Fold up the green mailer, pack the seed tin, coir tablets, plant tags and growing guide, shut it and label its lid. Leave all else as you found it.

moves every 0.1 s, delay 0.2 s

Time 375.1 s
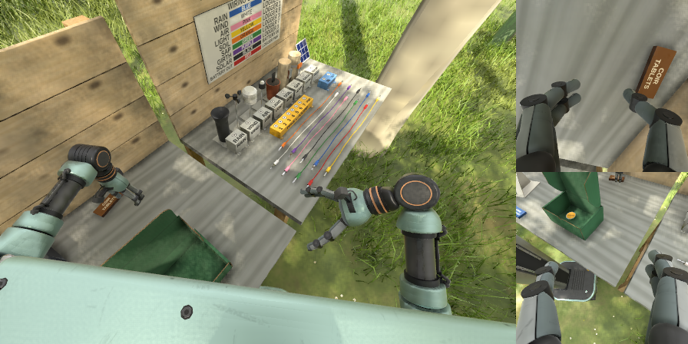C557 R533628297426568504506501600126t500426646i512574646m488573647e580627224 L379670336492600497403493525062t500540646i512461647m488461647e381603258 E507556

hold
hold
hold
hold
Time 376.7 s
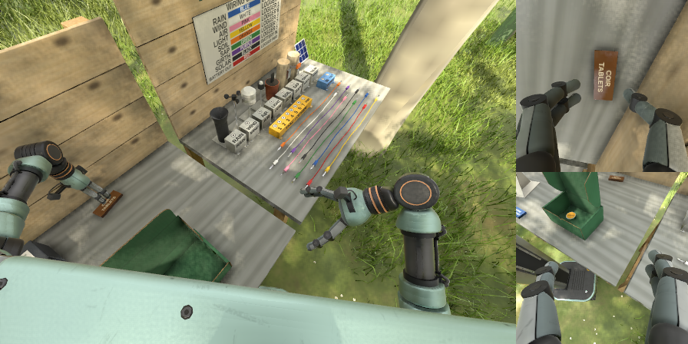C556 R533628297426567504506501600126t500426646i512574646m488573647e578627226 L349669339502600499409502541062t500540646i512461647m488461647e376593267 E507556

hold
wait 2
L501498499
hold
hold
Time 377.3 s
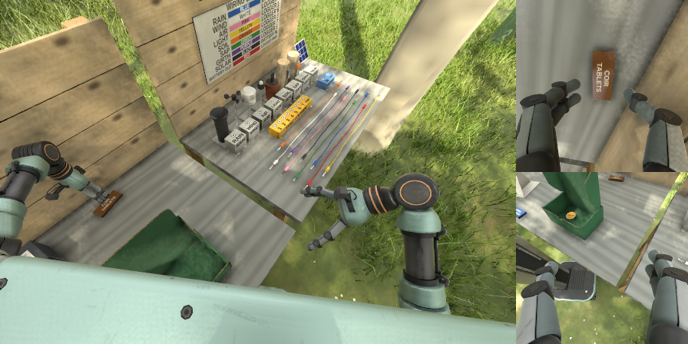C556 R533628297426567504506501600126t500426646i512574646m488573647e578627226 L349669339502600500409502541062t500540646i512461647m488461647e376593267 E507556

hold
L500517499
L500534499500499500500
L501539499
L500529500t500496500i500504500m500504500
L501521499t500488500i500512500m500512500
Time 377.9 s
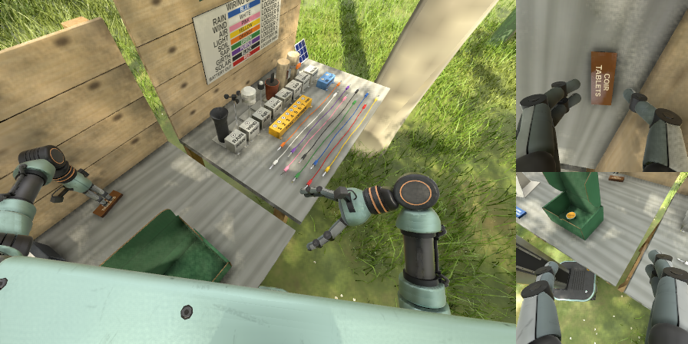C556 R533628298426567504506501600126t500426646i512574646m488573647e578627226 L349676339502600499408502540062t500540646i512461647m488461647e379597270 E507556

L502512499t500488500i500512500m500512500
L501504499t500498500i500502500m500502500
Lt500493498i500505499m500505499
Lt500487496i500510498m500510498
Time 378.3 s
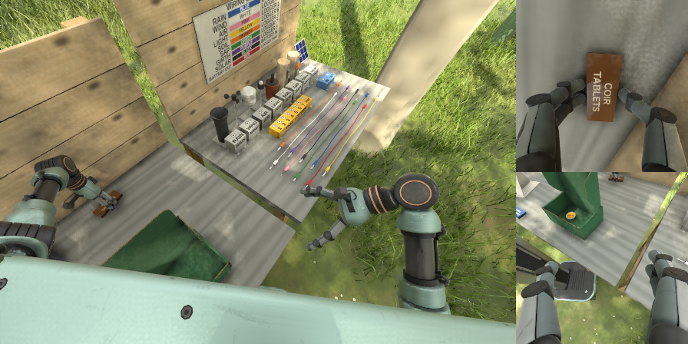C556 R533628297426567504506501600126t500426646i512574646m488573647e578627225 L349685339502600500408502540044t500531646i512470647m488470647e384600274 E507556

L501500499t500482495i500513497m500513497
Lt500484495
Lt500483495i500513497m500513497
Lt500484495
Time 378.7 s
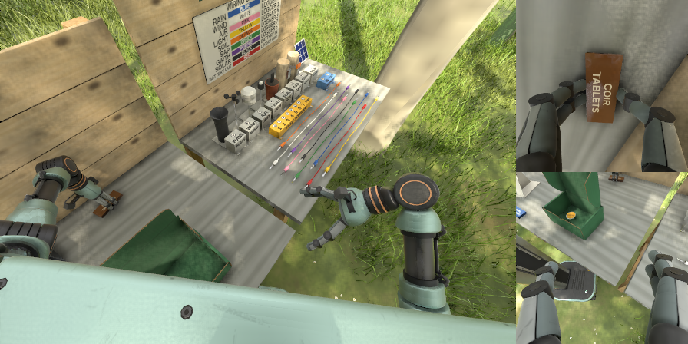C556 R532628297426567504506501600126t500426646i512574646m488573647e578627226 L348686339501600500408501540039t500528645i512472646m488471646e384600274 E507556

L501497499
L500484499
L500469499
L500457498
L501456498
L501470498
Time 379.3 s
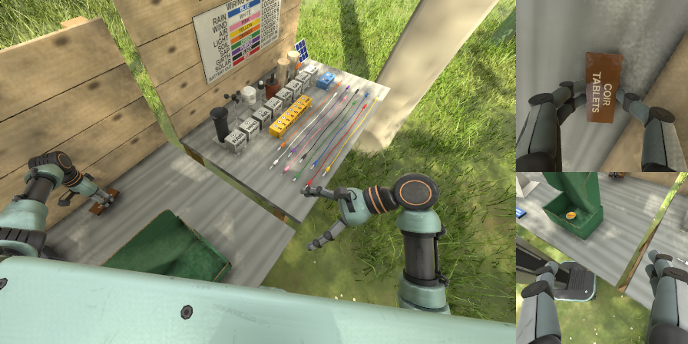C556 R533628297426567504506501600126t500426646i512574646m488573647e578627225 L349678339501600500408501540039t500528645i512472646m488472646e381598271 E507556

L501487499
hold
L501499500
L500496497499500501500
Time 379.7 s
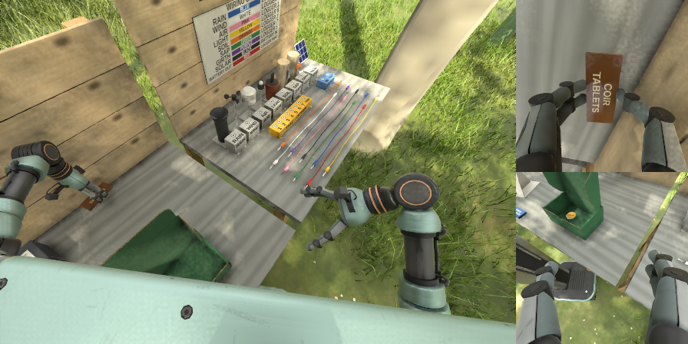C556 R533628298426567504506501600126t500426646i512574646m488573647e578627226 L348668339501600500408501540039t500528645i512472646m488472646e375593267 E507556

L495479485493503506500
L491460472487506512500
L492449465484508516500
L495450466483508516500
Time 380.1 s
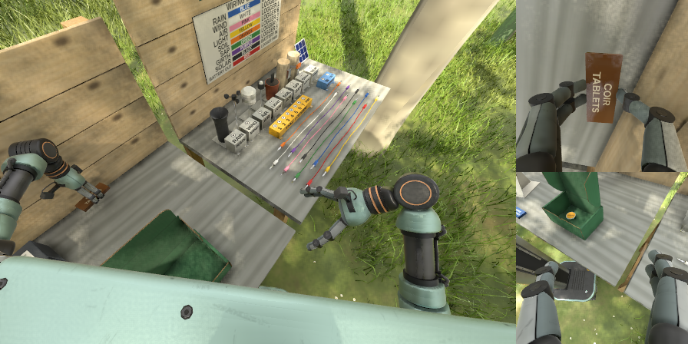C556 R533628297426567504506501600126t500426646i512574646m488573647e578627225 L347664336496600494409499542039t500528645i512472646m488472646e374592265 E507556

L498467478488506511500
L500486491
hold
hold
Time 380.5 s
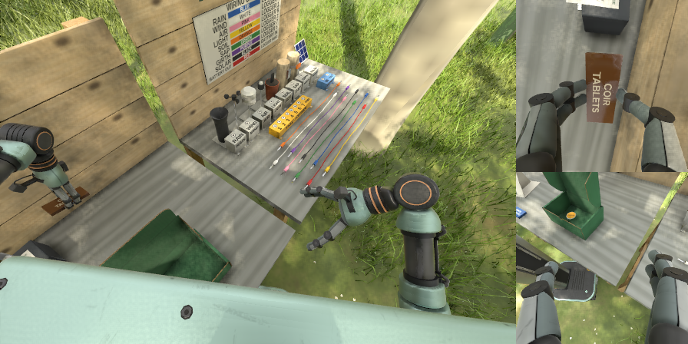C556 R533628298426567504506501600126t500426646i512574646m488573647e578627226 L344648325476594478415491552039t500528645i512472646m488472646e366580260 E507556

hold
B500495505
B499486514
B499474526
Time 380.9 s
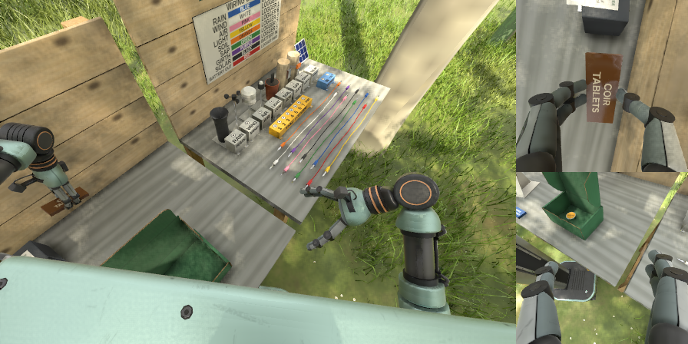C556 R533628297426567504506501600126t500426646i512574646m488573647e578627226 L344648325476594477415491552039t500528645i512472646m488472646e367580260 E507556

B499464536
B499454545
B499446553
B500439560
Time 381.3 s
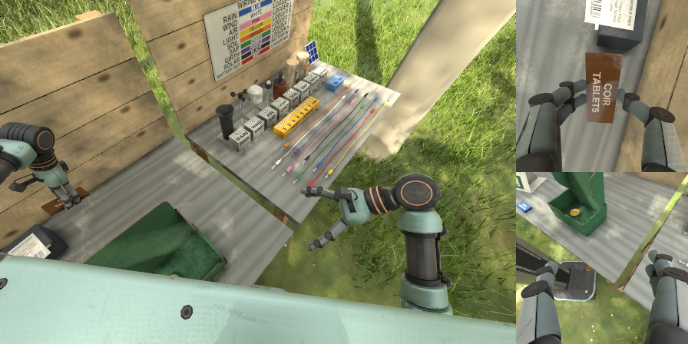C556 R533628297426568504506501600126t500426646i512574646m488573647e578627224 L345648325476594477415491552039t500528645i512472646m488472646e366580262 E507556

B500436564
B500432568
B500430571
B501428572
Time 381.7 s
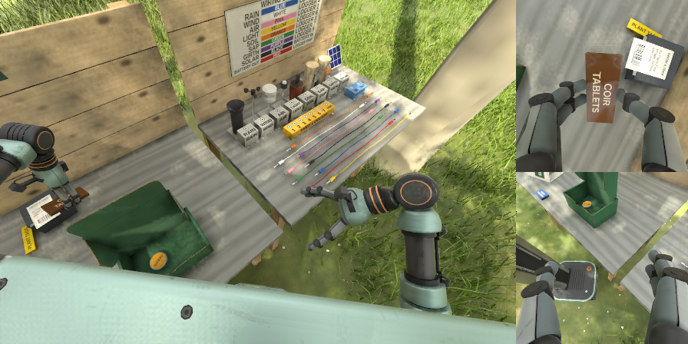C556 R533628298426567504506501600126t500426646i512574646m488573647e576627225 L344648325476594477415491552039t500528645i512472646m488472646e364580264 E507556

B501430571
B500432568
B500437563
B500442558
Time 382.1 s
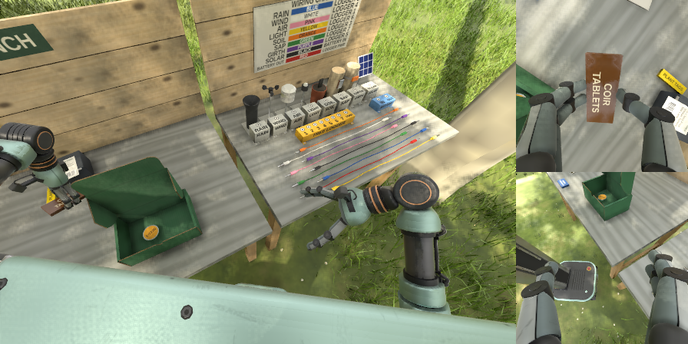C556 R533628298426567504506500600126t500426646i512574646m488573647e575627225 L344647325476594477415491552039t500528645i512472646m488472646e364581265 E507556

B500449551
B499458543
B499468533
B499478522
